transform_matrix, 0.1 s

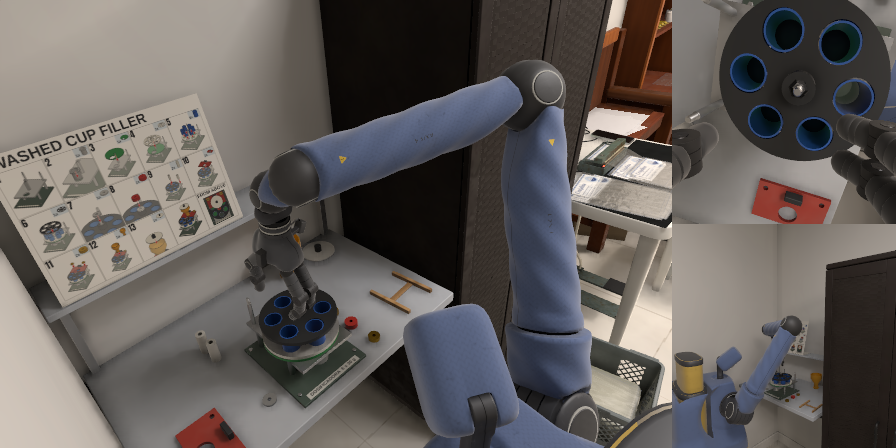R 539 18 213, 13 4 -99, -95 -29 -14, 89, tips 0 -62 177, 15 49 177, -15 49 177. Base. Camera -143 290 838, 71 -45 -54, -58 -81 -10
matrix: 0.292 -0.947 0.132 0.539 -0.956 -0.288 0.045 0.018 -0.004 -0.140 -0.990 0.213; gripper: 0.089; thumb: 0.000 -0.062 0.177; index: 0.015 0.049 0.177; middle: -0.015 0.049 0.177
base: 0.000 0.000 0.000

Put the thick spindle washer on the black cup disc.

matrix: 0.594 -0.794 0.128 0.534 -0.803 -0.596 0.029 0.037 0.053 -0.120 -0.991 0.213; gripper: 0.069; thumb: 0.000 -0.052 0.177; index: 0.015 0.036 0.163; middle: -0.015 0.036 0.163
